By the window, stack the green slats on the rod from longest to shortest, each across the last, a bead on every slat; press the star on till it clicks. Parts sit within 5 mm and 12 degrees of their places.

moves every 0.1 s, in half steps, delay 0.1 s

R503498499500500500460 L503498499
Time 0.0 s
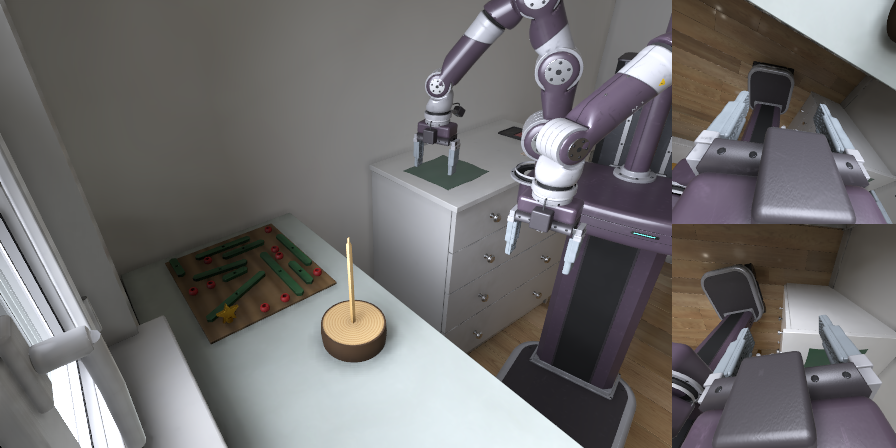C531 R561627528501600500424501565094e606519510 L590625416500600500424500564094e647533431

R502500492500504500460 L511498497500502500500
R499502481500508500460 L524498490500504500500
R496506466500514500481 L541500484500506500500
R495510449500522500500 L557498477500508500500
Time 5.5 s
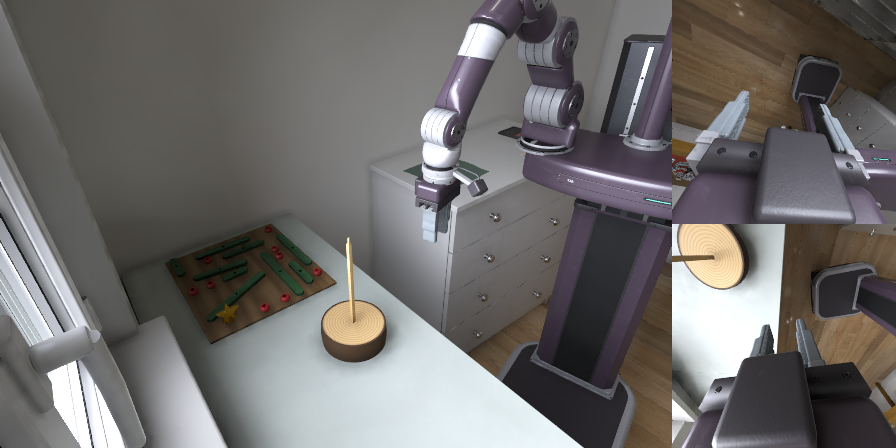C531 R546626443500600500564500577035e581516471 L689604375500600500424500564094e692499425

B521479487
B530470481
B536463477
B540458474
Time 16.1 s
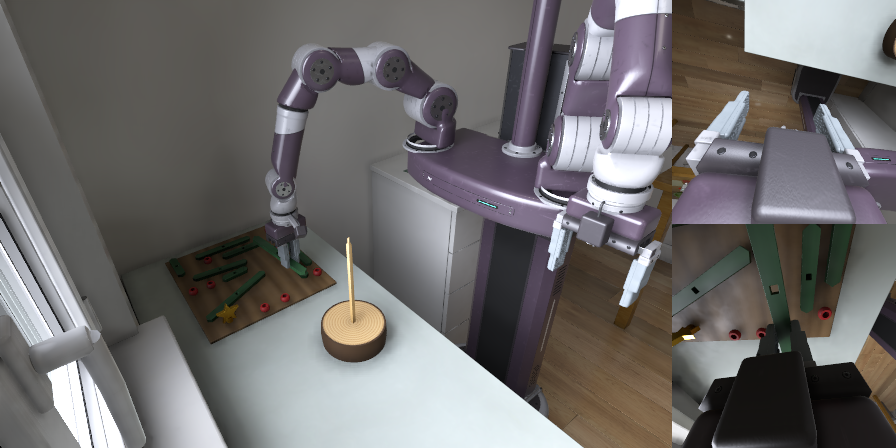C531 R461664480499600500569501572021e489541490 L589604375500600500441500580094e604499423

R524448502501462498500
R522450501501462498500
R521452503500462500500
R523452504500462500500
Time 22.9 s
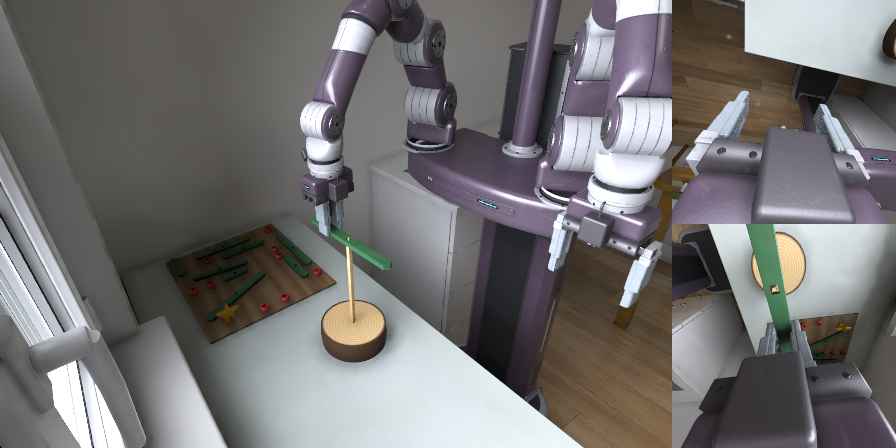C531 R491621442500600500422500437021e522514479 L589604375500600500441500580094e604499423

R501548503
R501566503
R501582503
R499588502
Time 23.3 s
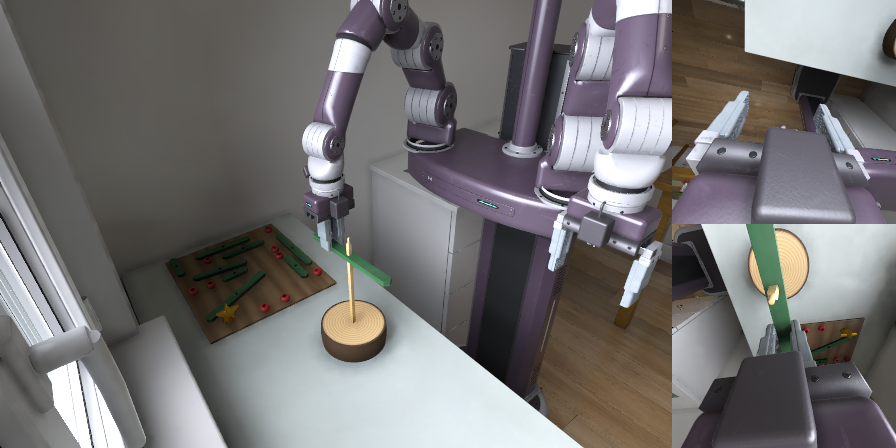C531 R491634442501600500422501437021e517522473 L589604375500600500441500580094e604499423

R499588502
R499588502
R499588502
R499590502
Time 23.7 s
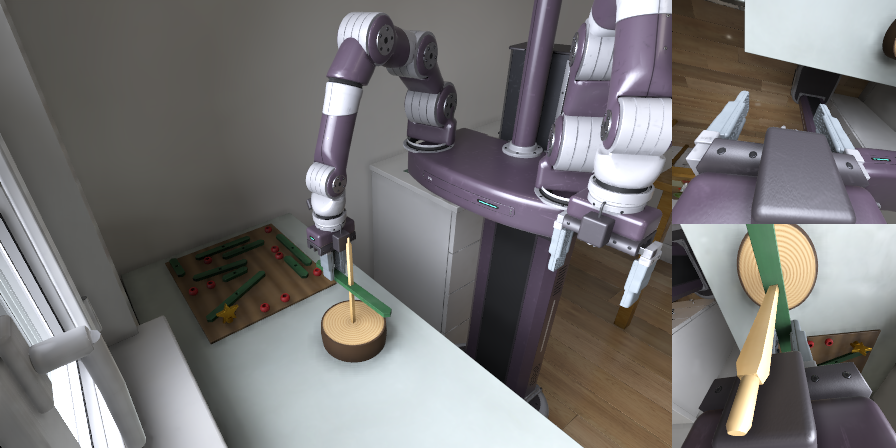C531 R491653442501600500422501437021e511536465 L589604375500600500441500580094e604499423

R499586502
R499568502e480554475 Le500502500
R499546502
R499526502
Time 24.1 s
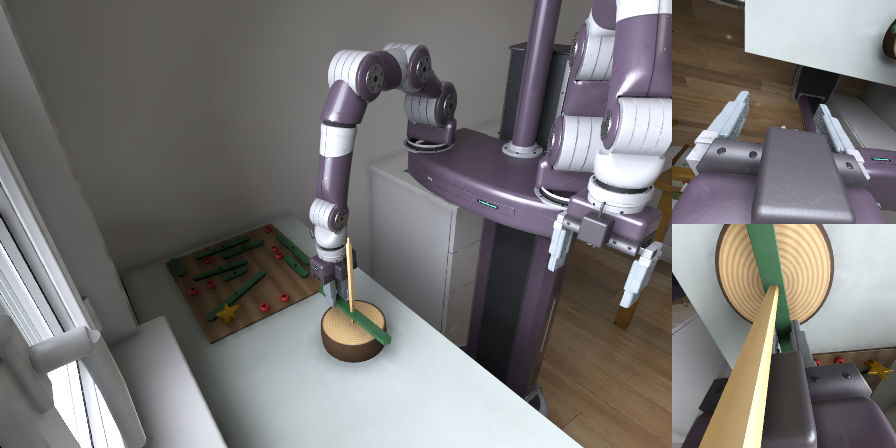C531 R491671442501600500422501437021e507548460 L589604375500600500441500580094e604499423

R499512502499502502512
hold
R501500503
hold
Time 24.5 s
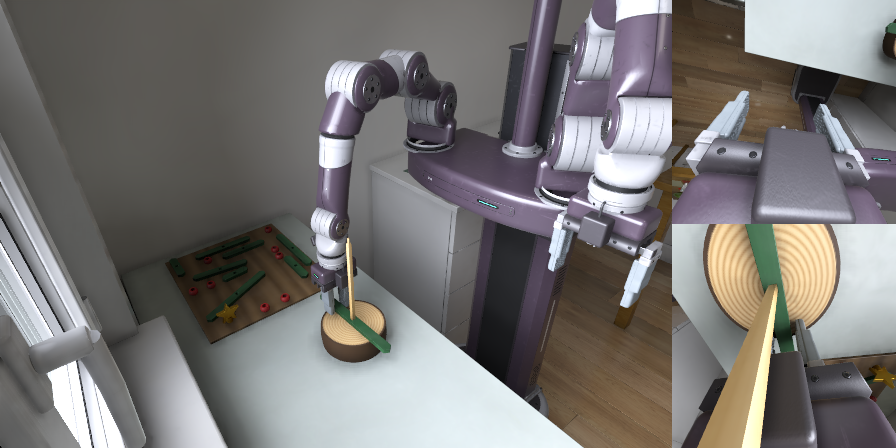C531 R491673442500600500422500438033e506550460 L589604375500600500441500580094e604499423

hold
hold
R494488510
R486476520
R477466528499504502500
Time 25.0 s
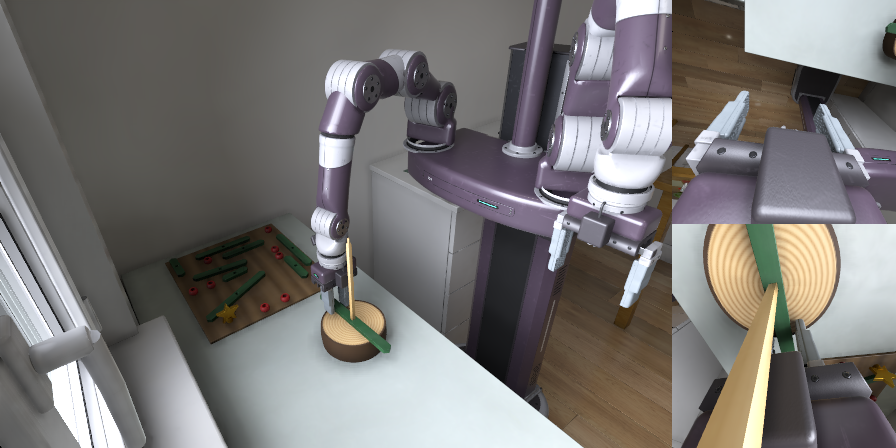C531 R490671444500600500422500438033e506548462 L589604375500600500441500580094e604499423

R470462533498510503504
R467470525494520506500
R468482516491530508500
R469492510488534509500
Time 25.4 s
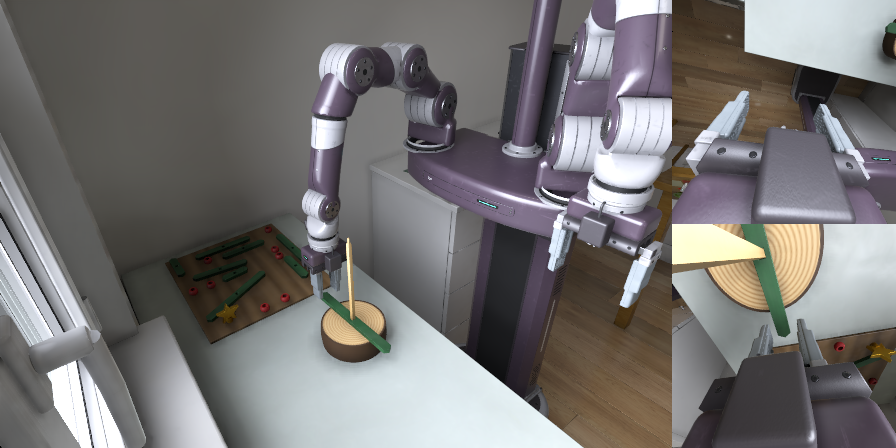C531 R484665448496600496416495447037e503542468 L589604375500600500441500580094e604499423

R471496507488534509500
R474500506488534509500
R476500505485534510500
R477502508485534510500
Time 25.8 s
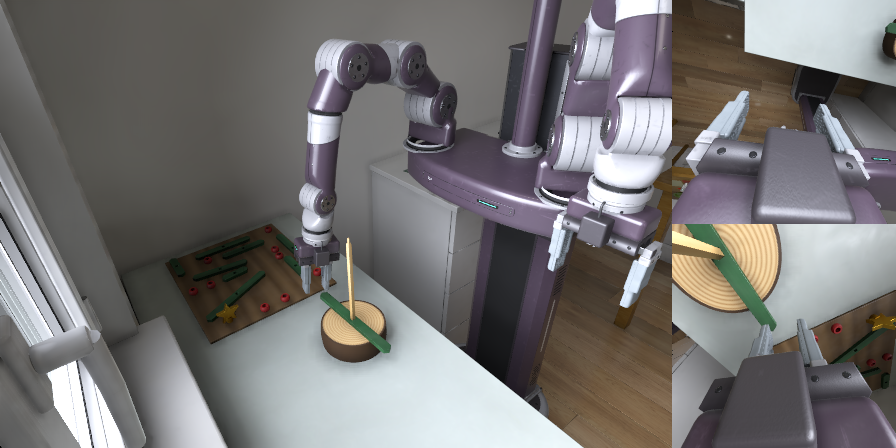C531 R477665449486598488405484474037e501542470 L589604375500600500441500580094e604499423

R478502511484534507500
R478504511484534507500
R479506509484534507500
R480506512484534507500
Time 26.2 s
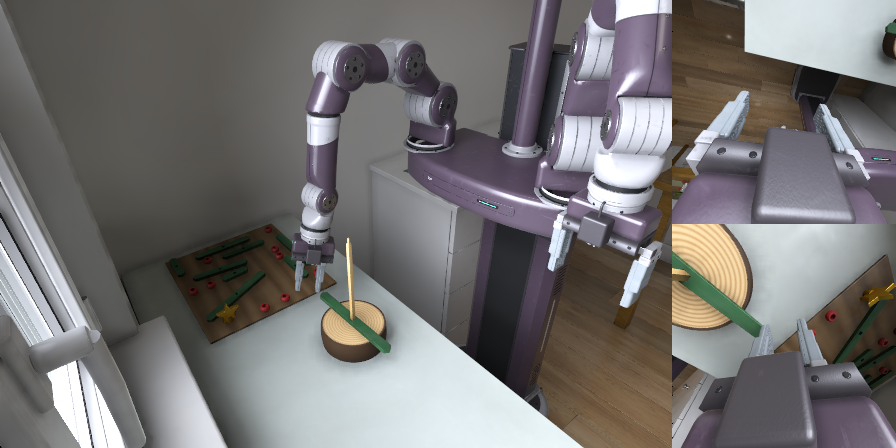C531 R473666451478596483403478498037e500544473 L589604375500600500441500580094e604499423

R481506512483532506500
R481508512482532508500
R481508512480532507500
R483508513480532507500
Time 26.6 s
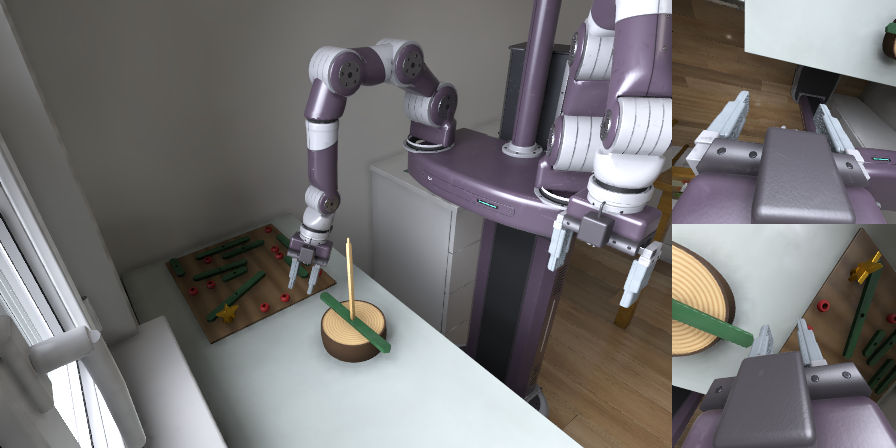C531 R468668453468592477407474525037e497547475 L589604375500600500441500580094e604499423

R482510515481532505500
R482510515481532505500
R483508513478530506500
R482508515478530506500
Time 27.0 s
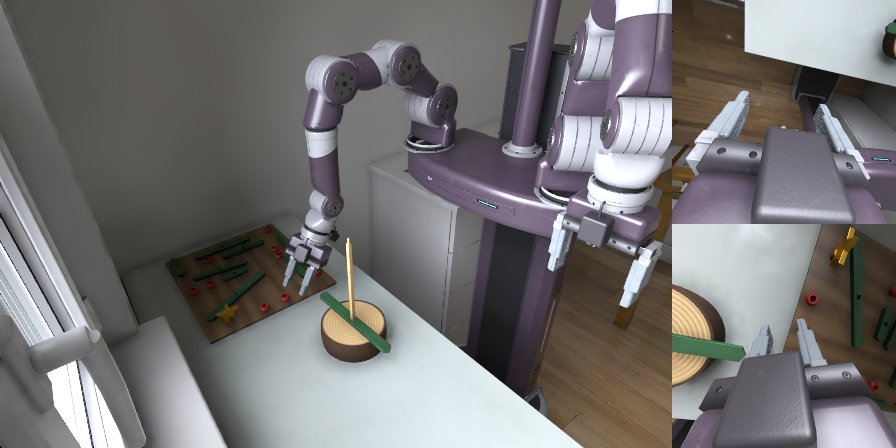C531 R464670456457586472419477553037e495552477 L589604375500600500441500580094e604499423

R482508515478530506500
R482508515477530503500
R480506514476530505500
R482508515476530505500
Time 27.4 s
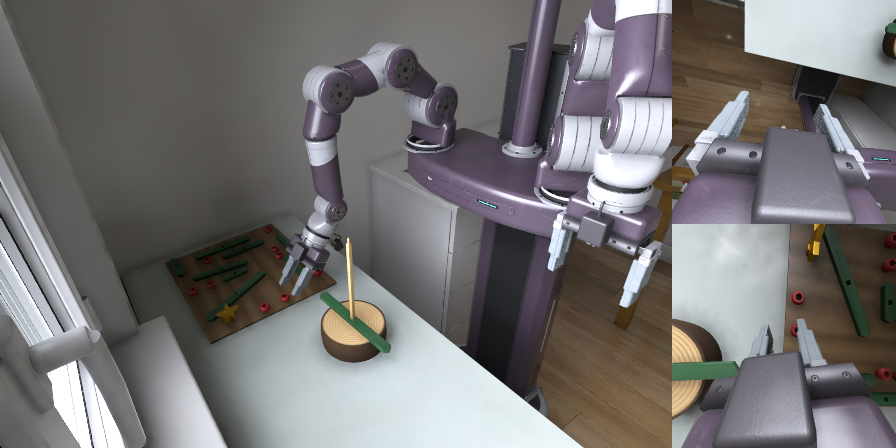C531 R459672459448579469434485574037e493557479 L589604375500600500441500580094e604499423

R481506512475528504500
R484506512477524503500
R487504511482520504500
R489502507486514504500
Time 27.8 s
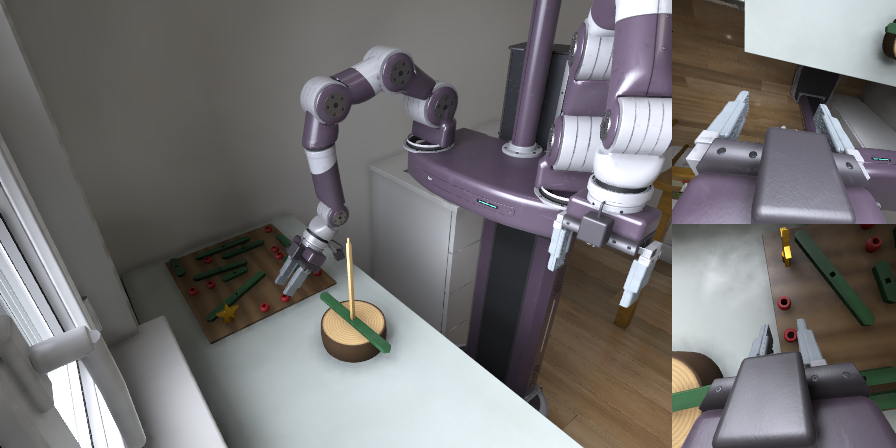C531 R456674461440573467448496585037e491563481 L589604375500600500441500580094e604499423

R494500506492508502500
hold
hold
hold
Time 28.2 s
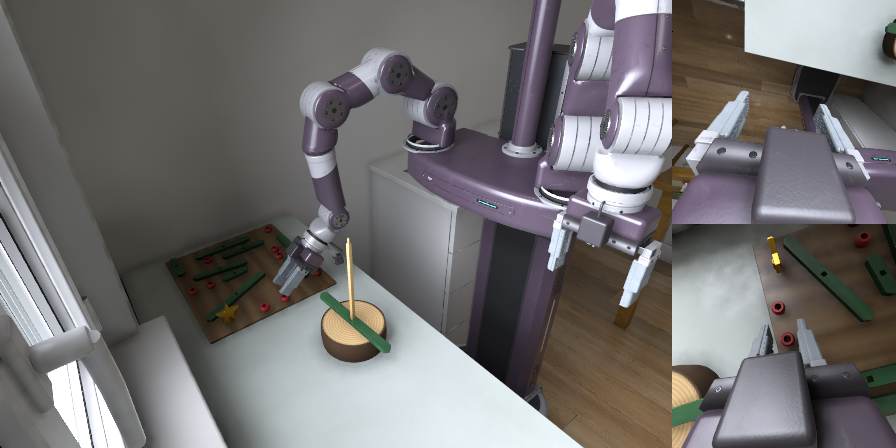C531 R455674462438571467452500588037e491564481 L589604375500600500441500580094e604499423

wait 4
R501508503
R502518504
R502524504
R503526502
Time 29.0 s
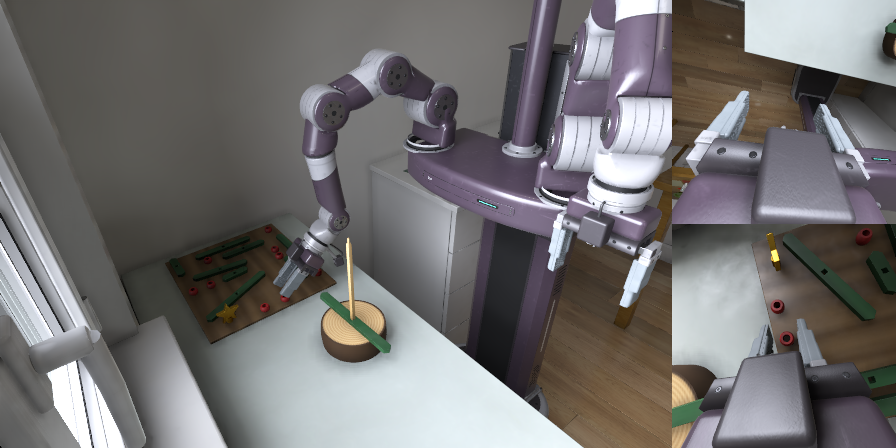C531 R455678462438571467452500588037e490568481 L589604375500600500441500580094e604499423

R502522501
R502514501
hold
hold
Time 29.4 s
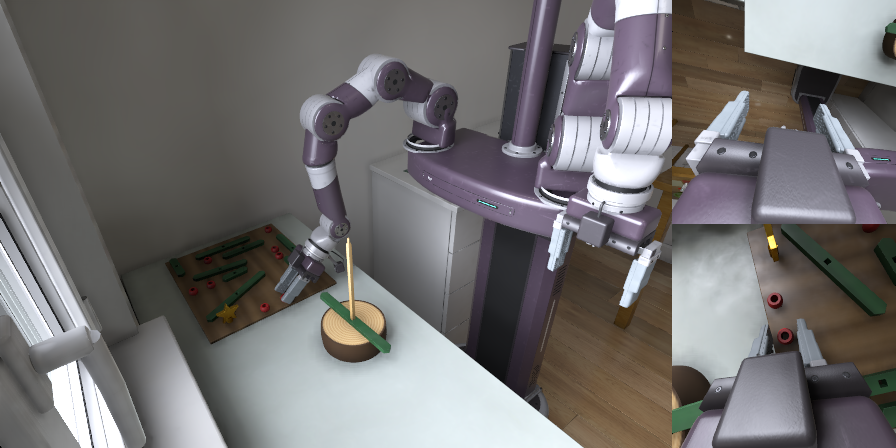C531 R455681462438571467452500588037e490571481 L589604375500600500441500580094e604499423

R503500502500500500477
hold
hold
R499498502
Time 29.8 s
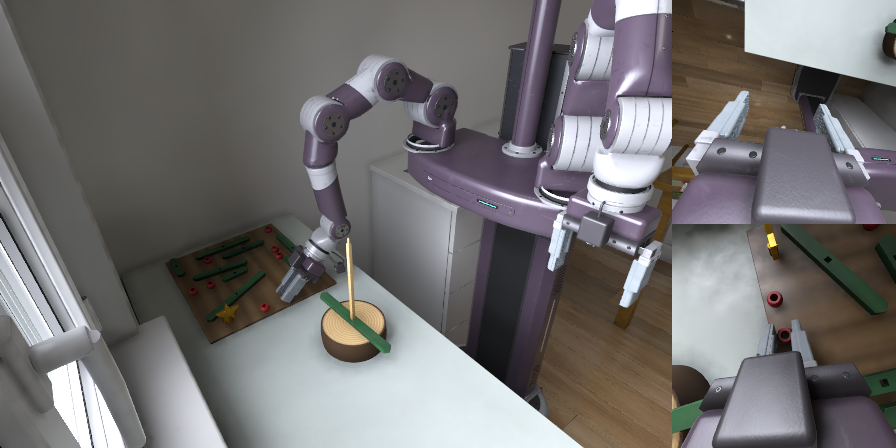C531 R455682462438571467452500588023e490571481 L589604375500600500441500580094e604499423

hold
hold
hold
R503484499
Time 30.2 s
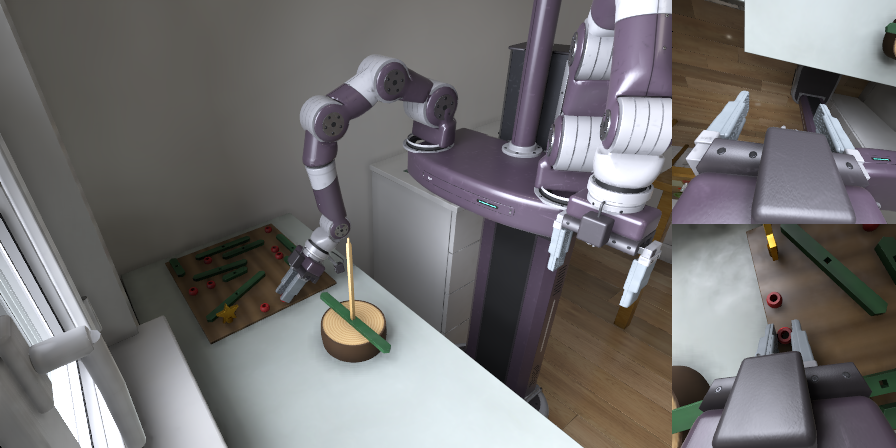C531 R455682462438571467452500588023e490571481 L589604375500600500441500580094e604499423

R505468498
R514450492500496500500
R524436482500492500500
R533422470498490499500
